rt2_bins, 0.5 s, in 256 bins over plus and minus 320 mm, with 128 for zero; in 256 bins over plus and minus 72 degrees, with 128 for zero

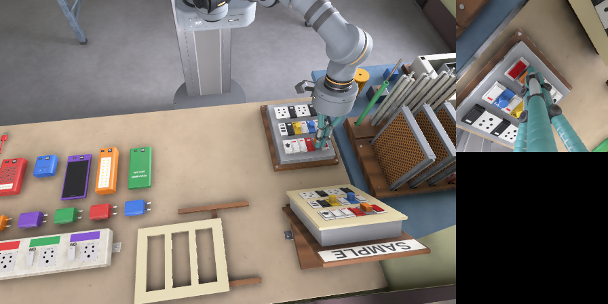R 688 291 73, 23 1 -97, 97 0 23, 2. Base. Camera 1081 -36 773, -49 7 -87, 13 99 1

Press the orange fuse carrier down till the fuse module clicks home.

0 130 128 141 128 128 128 255 128 128 128
